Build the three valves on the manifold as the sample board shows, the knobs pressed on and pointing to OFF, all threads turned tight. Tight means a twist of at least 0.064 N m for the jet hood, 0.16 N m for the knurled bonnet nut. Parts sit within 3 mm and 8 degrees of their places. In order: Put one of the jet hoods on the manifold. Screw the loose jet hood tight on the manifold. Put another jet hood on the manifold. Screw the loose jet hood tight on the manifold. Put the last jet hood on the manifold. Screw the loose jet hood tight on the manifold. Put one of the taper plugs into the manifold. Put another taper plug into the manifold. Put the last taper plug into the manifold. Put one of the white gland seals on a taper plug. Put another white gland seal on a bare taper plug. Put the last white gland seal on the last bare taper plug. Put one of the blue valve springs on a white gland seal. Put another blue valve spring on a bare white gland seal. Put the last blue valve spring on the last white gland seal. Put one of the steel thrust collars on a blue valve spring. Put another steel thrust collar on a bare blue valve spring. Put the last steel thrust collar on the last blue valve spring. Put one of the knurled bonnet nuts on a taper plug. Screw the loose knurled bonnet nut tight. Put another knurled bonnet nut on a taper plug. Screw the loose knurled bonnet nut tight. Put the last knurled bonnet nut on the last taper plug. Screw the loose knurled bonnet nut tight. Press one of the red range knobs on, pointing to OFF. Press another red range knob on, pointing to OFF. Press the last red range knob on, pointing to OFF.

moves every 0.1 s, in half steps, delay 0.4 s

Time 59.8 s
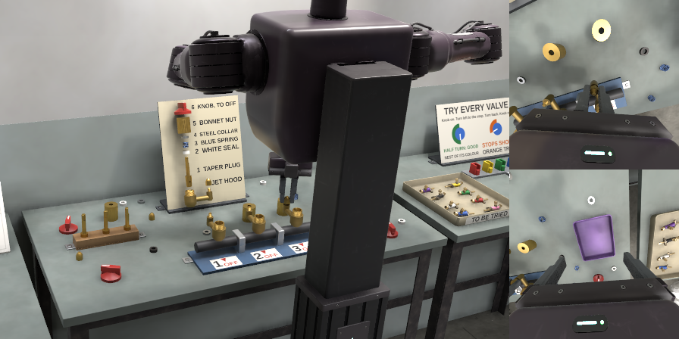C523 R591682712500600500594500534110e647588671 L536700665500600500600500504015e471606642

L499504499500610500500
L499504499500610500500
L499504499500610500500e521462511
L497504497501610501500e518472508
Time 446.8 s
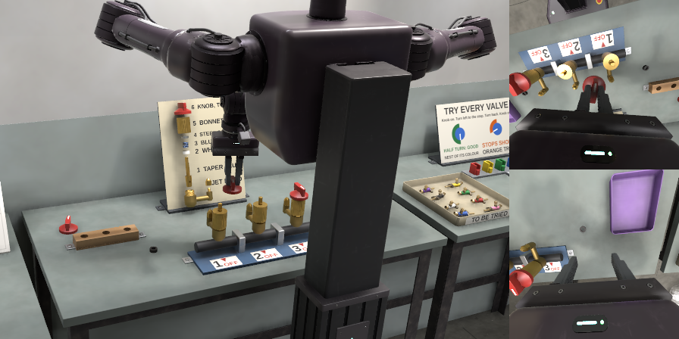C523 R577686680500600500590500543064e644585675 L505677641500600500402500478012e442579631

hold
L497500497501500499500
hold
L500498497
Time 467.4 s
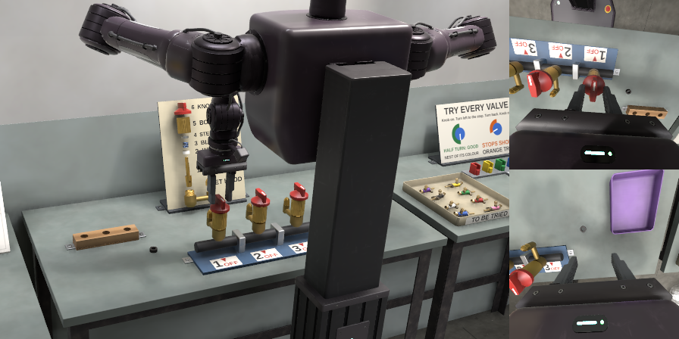C523 R577686680500600500590500543064e643585675 L493684628500600500411500455041e428581616

L402512472
L406518462
L414522458e481534375
L421526459e492542384
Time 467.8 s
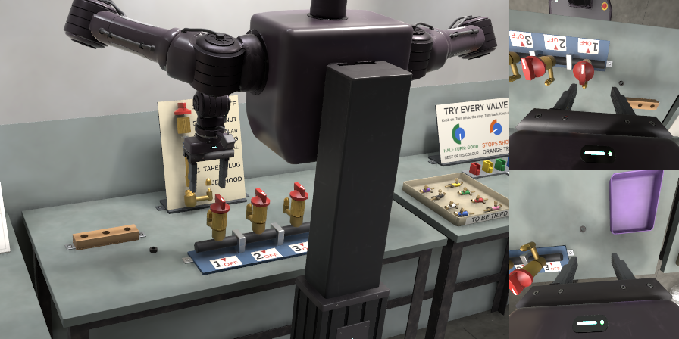C523 R577686680500600500590500543064e643585675 L482677630500600500411500455064e421576603

L434526468
L454522480
L475514491
L490506495
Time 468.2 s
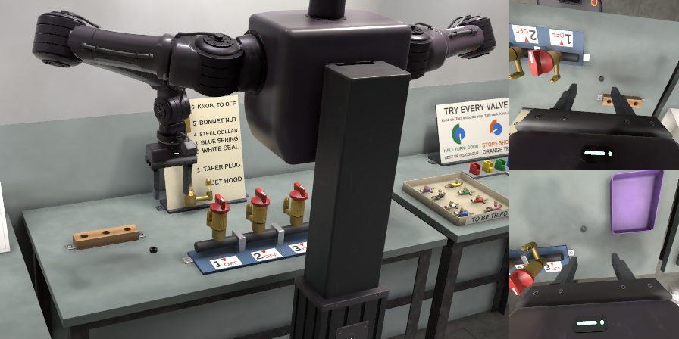C523 R577686680500600500590500543064e644585675 L462681623500600500411501455064e414581575

L499500499
hold
hold
hold
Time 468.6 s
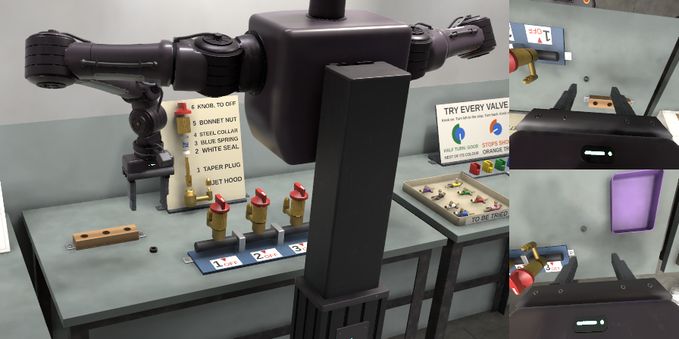C523 R576686680500600500590500543064e643585675 L450686618500600500411500455064e415585561

hold
L503500500
hold
hold
hold
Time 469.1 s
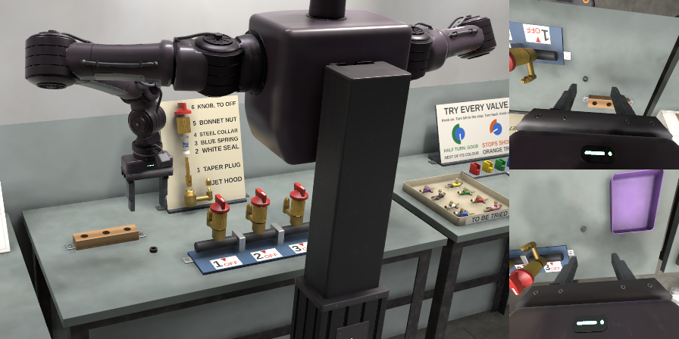C523 R577686680500600500590500543064e643585675 L450686618500600500411500455064e415585561

hold
hold
hold
L501498499
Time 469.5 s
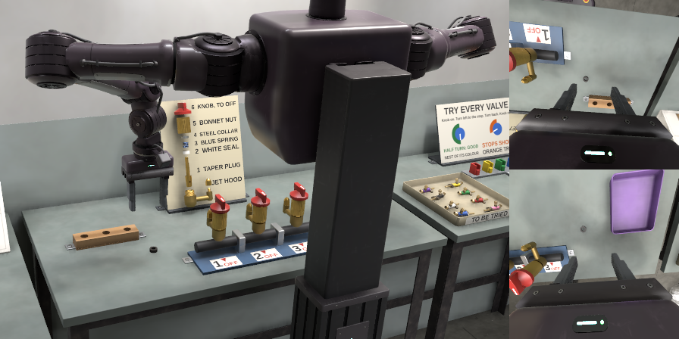C523 R577686680500600500590500543064e643585675 L451686618500600500411500455064e415585562

hold
hold
hold
hold
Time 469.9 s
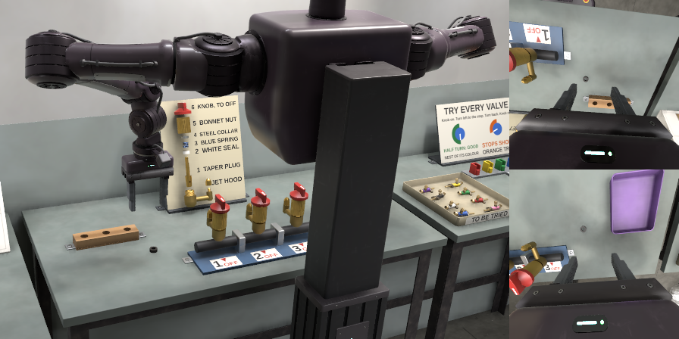C523 R577686680500600500590500543064e643585675 L451686618500600500411500455064e415585562

hold
hold
hold
hold
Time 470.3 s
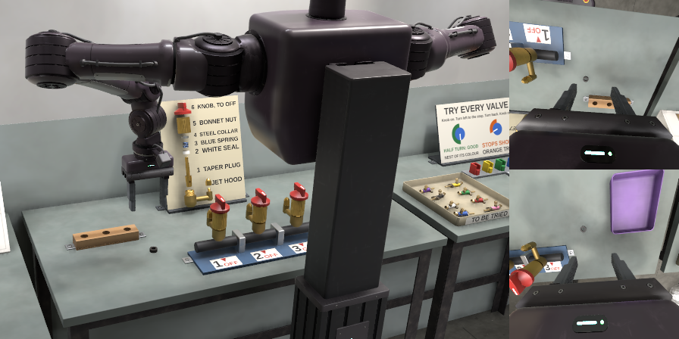C523 R577686680500600500590500543064e643585675 L451686618500600500411500455064e415585562

done
